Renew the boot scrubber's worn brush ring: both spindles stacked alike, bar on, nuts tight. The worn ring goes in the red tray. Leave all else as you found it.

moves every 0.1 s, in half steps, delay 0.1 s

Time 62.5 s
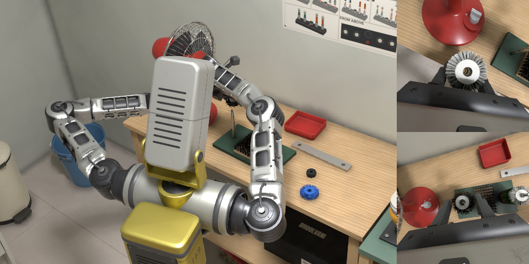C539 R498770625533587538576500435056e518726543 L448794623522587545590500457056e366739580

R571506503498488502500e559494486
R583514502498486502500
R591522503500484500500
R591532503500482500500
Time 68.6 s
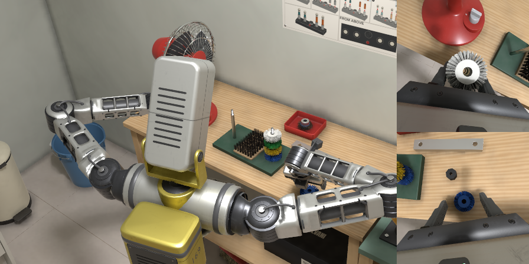C539 R549803552523587545589500455076e583741474 L448794623522587545590500457056e366739580

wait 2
R500504502
R500512504
R500530504
R500542500e501508510
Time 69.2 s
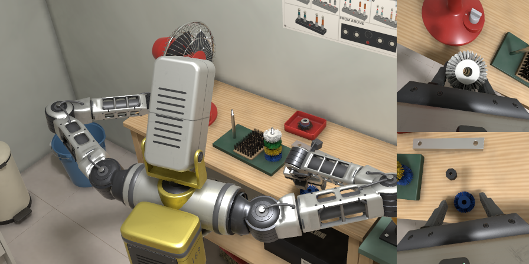C539 R549804553523587545589500455076e583741475 L448794623522587545590500457056e366739580

R500538498 Le502494500
R500526500
R500514500
R500504500500500500460
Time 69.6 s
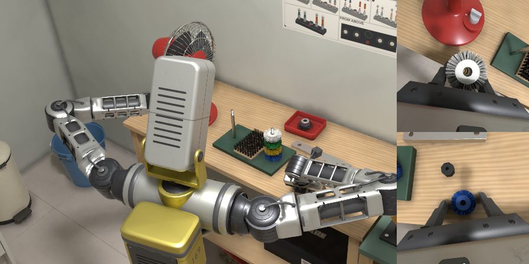C539 R549812553523587544589500455076e583743477 L448794623522586545590500457056e366738580

R500500500500500500460
R500500500500500500460
R500500500500500500490
R500500500500500500490
R500500500500500500490
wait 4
R500488500
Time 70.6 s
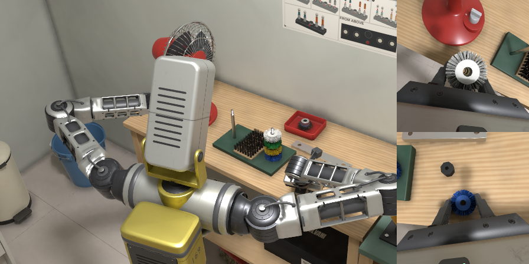C539 R549812553523587545589500455054e583743478 L448794623522587545590500457056e366738580

R496472502
R485450513500502500500
R471430531500504500500
R455422551500506500500
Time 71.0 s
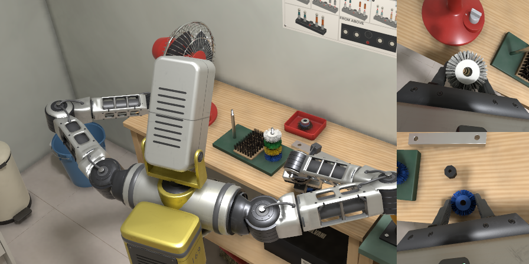C539 R548806554523587545589500455054e583741478 L448794623522586545590500457056e366738580

R440422564500508500500e467438596
R432422571500510500500e453434601
R432422571500510500500e445440594
R432424571500510500500e438448586
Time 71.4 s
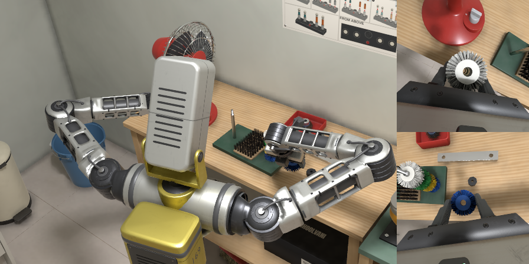C539 R536789567525587543586500449054e576729497 L448794623522587545590500457056e366738580

R431428573500508500500e432454583
R423446580502508500500e424466584
R420466584502510500500e414480587
R416486588502510500500e406494585
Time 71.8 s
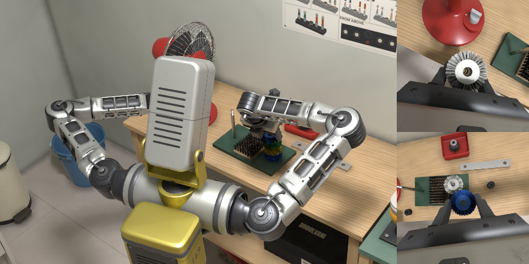C539 R521774583528587541583500444054e561719516 L448794623522586545590500457056e366738580

R414496591502508500500e399504580
R414500591502508500500
R418500586502508500500
R429500575502508500500
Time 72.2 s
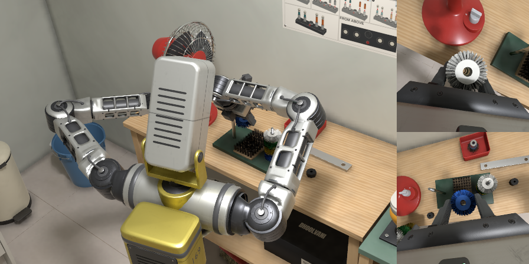C539 R502772602531587539578500438054e539719533 L448794623522587545590500457056e366738580

R444500562502506500500
R462500544
R477500528502502500500
R491500515
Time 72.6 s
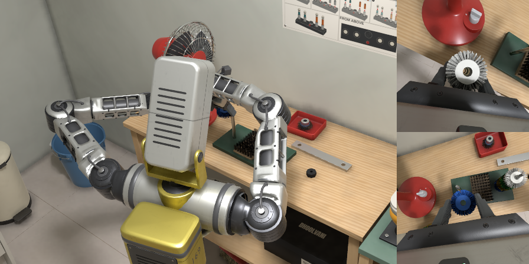C539 R489772615533587537575500434054e520724541 L448794623522587545590500457056e366738580

hold
hold
hold
hold
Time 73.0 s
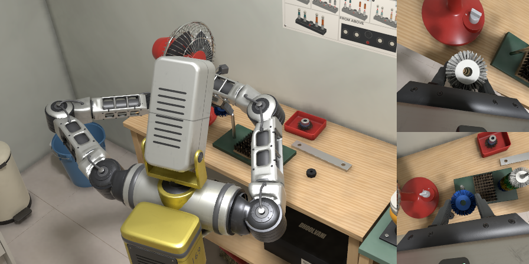C539 R488773617533587538575500434054e517725542 L448794623522586545590500457056e366738580

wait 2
R511500513
R523502526
R531504533
R531506533
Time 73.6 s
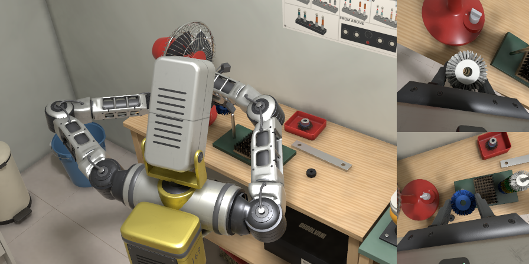C539 R490773620533587537575500433054e517726543 L448794623522587545590500457056e366738580

R523512526
R511518515
R505526506
R502532500
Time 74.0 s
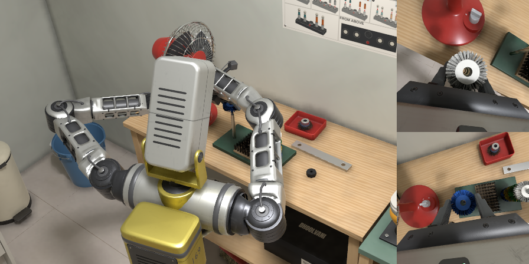C539 R495775625533587537575500433054e516729544 L448794623522587545590500457056e366738580

R500534500
R500536500
R498544500
R500558500
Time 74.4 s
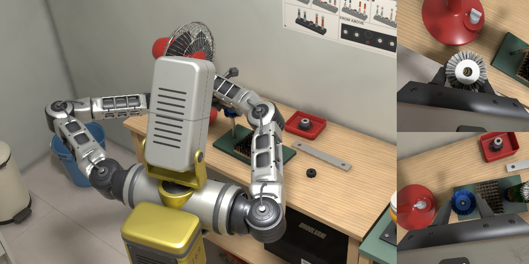C539 R496782625533586538575500433055e517732544 L448794623522586545590500457056e366738580

R502568500
R500574500
R500576500
R500566500
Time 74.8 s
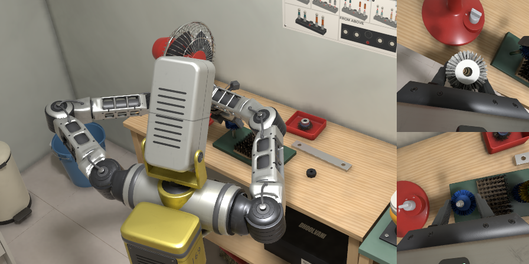C539 R496796625533586537575500434054e518739546 L448794623522587545590500457056e366738580

R500548500
R500530500
R500514500
R500504500500500500510
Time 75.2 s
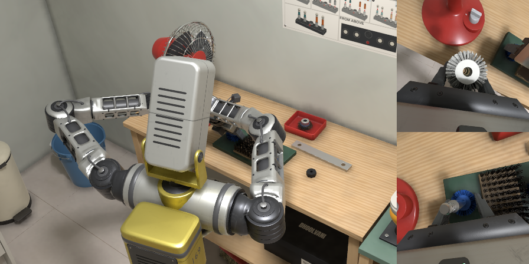C539 R496807625533586538575500433054e518745547 L448794623522587545590500457056e366738580

R500500500500500500509
hold
hold
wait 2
R491488489
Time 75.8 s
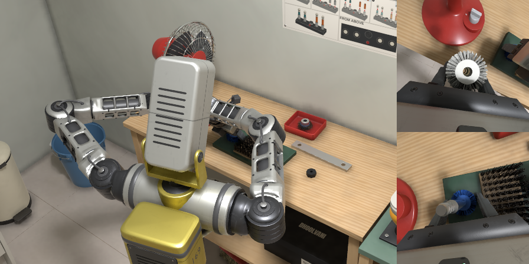C539 R496808625533586538575500433063e518745547 L448794623522587545590500457056e366738580

R480476478
R471466467
R466462461
R464458459
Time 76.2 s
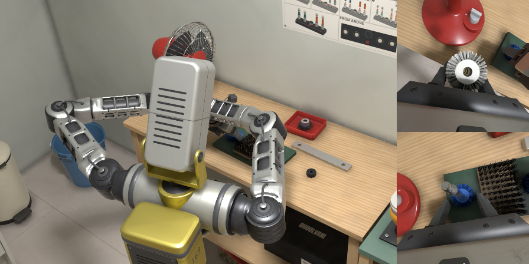C539 R492803621533586538575500434063e519741546 L448794623522587545590500457056e366738580

R466454461500500500484
R477436468498496500500
R492414481498492500500
R518400496498488500500
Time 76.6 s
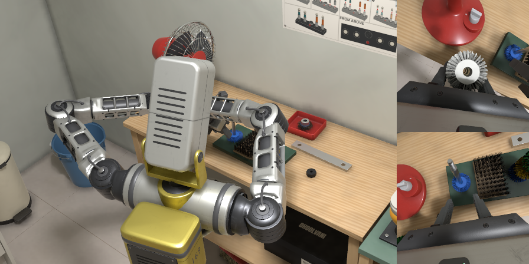C539 R485793613533586538576500434048e520733544 L448794623522587545590500457056e366738580

R545402512498486500500
R579434527498484502500
R606470534500484502500
R620492539500484500500
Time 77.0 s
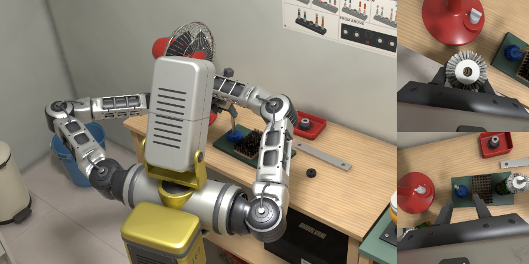C539 R494774615528587540582500442047e528724540 L448794623522586545590499457056e366738580

R620502539500484500500
R616514537500484500500
R614526535500484500500
R608544536500484498500
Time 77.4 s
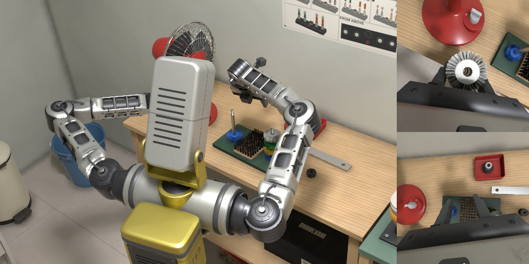C539 R520774623523587543588500453047e542728536 L448794623522586545590500457056e366738580

R602562533502486498500
R597570531502486500500
R593568529502486500500
R581560526502486500500
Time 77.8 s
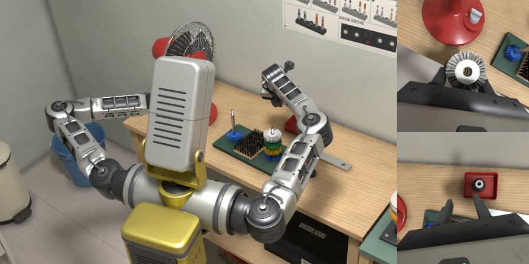C539 R542786630518587546593500463047e549738535 L448794623522586545590500457056e366738580

R566548522502488500500
R546532516500492498500
R525520510500496498500
R511508505
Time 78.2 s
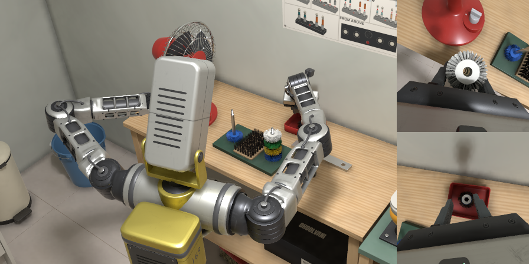C539 R557796635515587547596500471047e548747536 L448794623522587545590500457056e366738580

hold
hold
R498500500
hold
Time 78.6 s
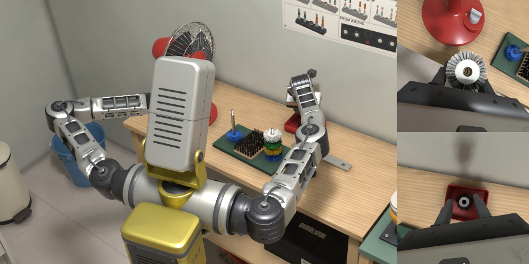C539 R558798635514587548596500471047e547748537 L448794623522587545590500457056e366738580

hold
hold
R500504500
R498512502
R498528502
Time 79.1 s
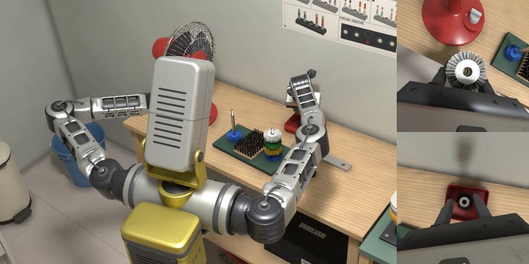C539 R558798635515587548596500471047e547748537 L448794623522587545590500457056e366738580

R498540500
R500540500
R500528500
hold
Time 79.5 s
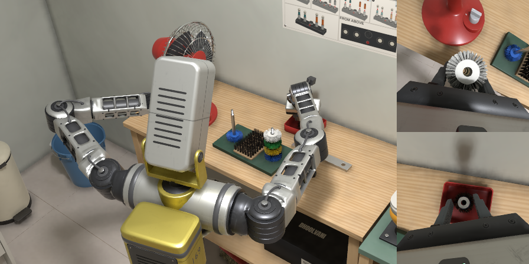C539 R558805635515587548596500471047e547752537 L448794623522587545590500457056e366738580

R500504500500500500460
R500500500500500500460
R500500500500500500460
hold
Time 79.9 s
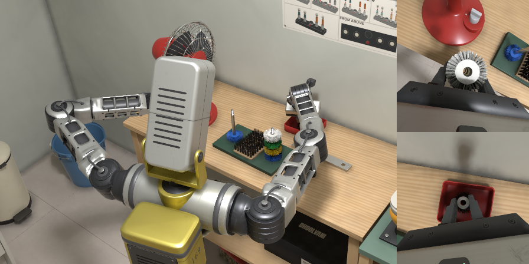C539 R558807635515587548596500471027e546753537 L448794623522587545590500457056e366738580

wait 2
R500488500
R496472498
R477448494500502500500
R453430488500506500500
R426420481500510500500
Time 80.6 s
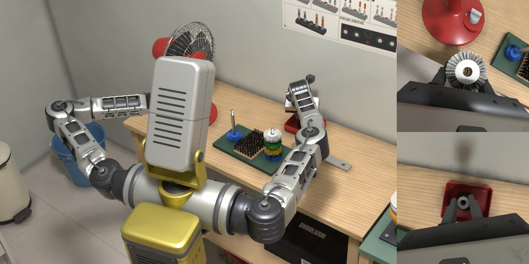C539 R556801635515587548596500471027e548749537 L448794623522587545590500457056e366738580

R407422475500512502500e497434492
R397422474500512500500
R395424472498512500500
R389434472498512500500
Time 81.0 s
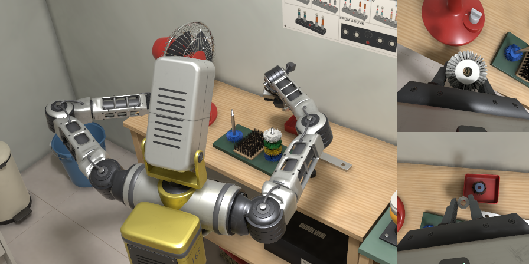C539 R538784630519586547593500463027e547736535 L448794623522587545590500457056e366738580

R385448471500512502500
R381470469500514500500
R381490469500514500500
R391500472500510500500
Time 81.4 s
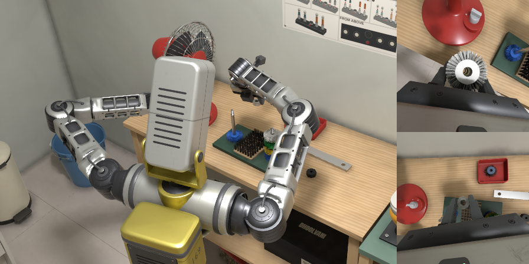C539 R513773624523586545589500454027e538727537 L448794623522587545590500457056e366738580

R409500476500508500500
R436498484500506502500
R461500492500504502500
R484500496
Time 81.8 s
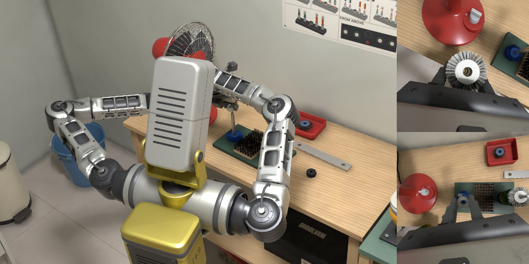C539 R493772619526586543586500448027e526725540 L448794623522587545590500457056e366738580

R494500499
hold
hold
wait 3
R512502519
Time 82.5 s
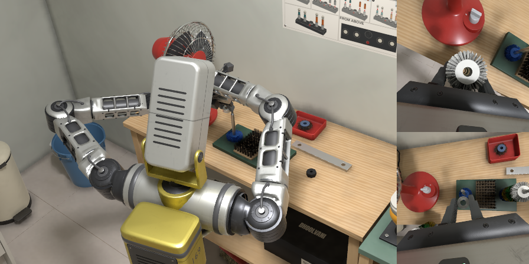C539 R491772618526587543585501448027e525724541 L448794623522587545590500457056e366738580

R522506536
R522514536
R514520523
R505526512
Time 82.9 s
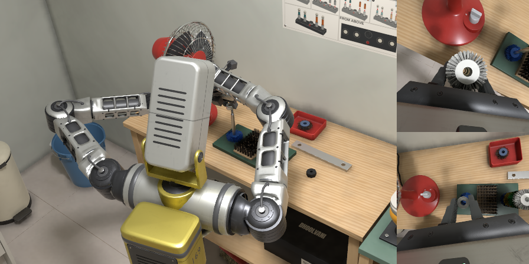C539 R494774624526587543585500448027e523727542 L448794623522587545590500457056e366738580

R502530504
R500532500
R500532500
R500536500
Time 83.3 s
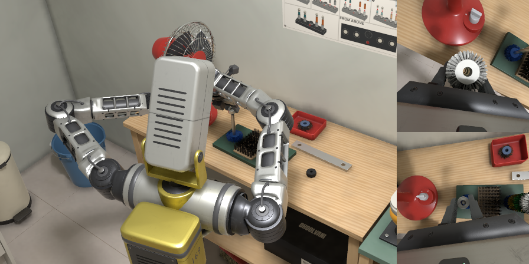C539 R495780625526587543585500448027e523730543 L448794623522587545590500457056e366738580

R500544498
R500562500
R500566500
R500566500
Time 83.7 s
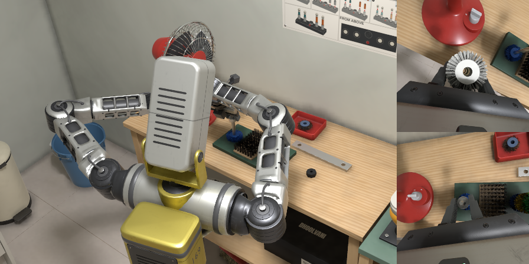C539 R495790625526587543585501448027e524735544 L448794623522587545590500457056e366738580

R500558500
R500542500
R500526500
R500512500
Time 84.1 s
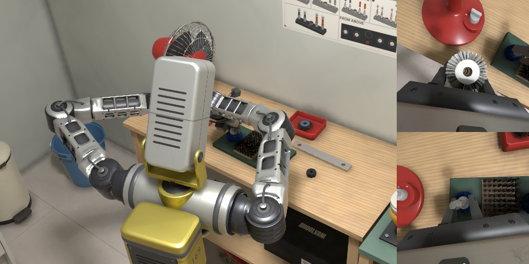C539 R495802625526587543585500448027e524741545 L448794623522587545590500457056e366738580

R500504500500500500513
hold
hold
hold
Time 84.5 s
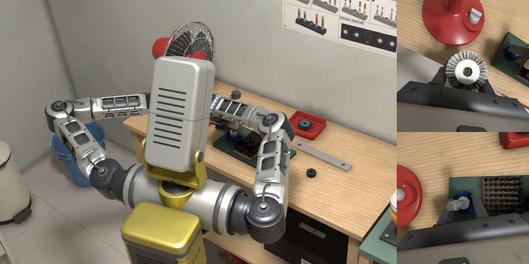C539 R495804625526586543585501448040e524742545 L448794623522587545590500457056e366738580

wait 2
R493490487
R485476473
R478466464
R474460456
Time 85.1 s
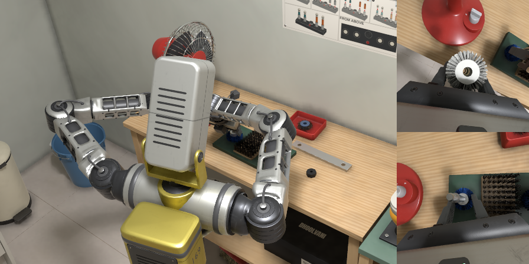C539 R494801623526586543585501448040e525740545 L448794623522587545590500457056e366738580

R471458452
R474454454498500498512
R486436459492490497500 L508494497500498500500
R509416465485480495500 L518490494
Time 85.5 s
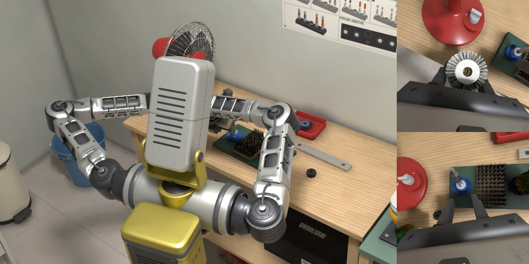C539 R488792613526586543585500448041e527732543 L448794623522587545590500457056e366738580

R546412474479466494500 L531484491500496500500
R578424478475456492500 L541478488500494500500
R607456482473454494500 L555472485500492500500
R622486478476454496500 L564468480500492500500
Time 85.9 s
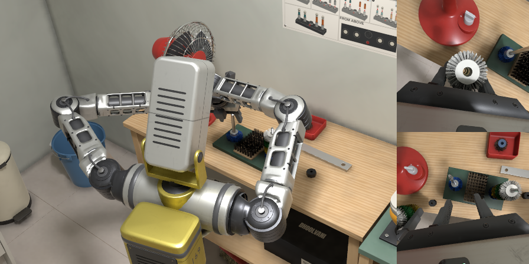C539 R496775607521591536595490470052e537724537 L454791621521587546592500460056e372735583

R628502478476454496500 L572464479500490500500e578460523
R628504476476454496500 L578460476500490500500
R628506478478454496500 L580458476500490500500
R626516478478454496500 L578462476500490500500
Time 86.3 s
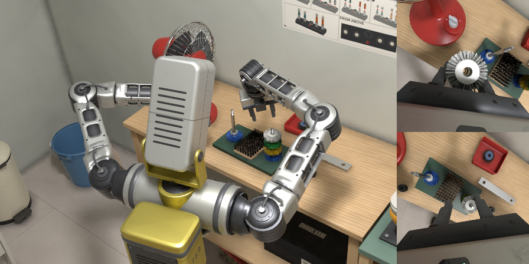C539 R523773602513596525599485505052e554726527 L469783616517587547594500466056e388728588

R613544479478452498500 L570464479500490500500
R597574481480450502500 L563468482500492500500
R583596484482450504500 L551474485502494500500
R573602485482452504500 L539480488502494500500
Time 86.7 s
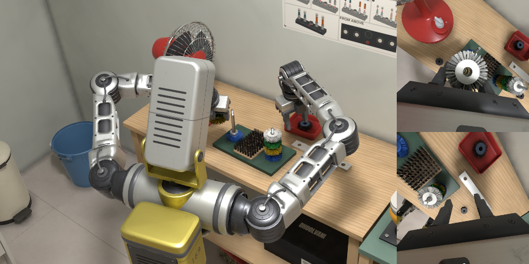C539 R547782597506599513590489541052e564734521 L484776612513587548596500473056e405723589

R561592488484458504500 L527486491e531486493
R551576489488466503500 L516492495500498500500
R535552493492476501500 L508496497
R522532496496486500500 L502498500
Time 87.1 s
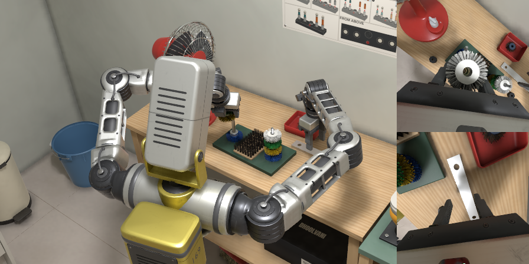C539 R561802594500600503574498567052e566745521 L491773610512586549597500476056e412720588

R510514499498494500500
R504504500
hold
hold
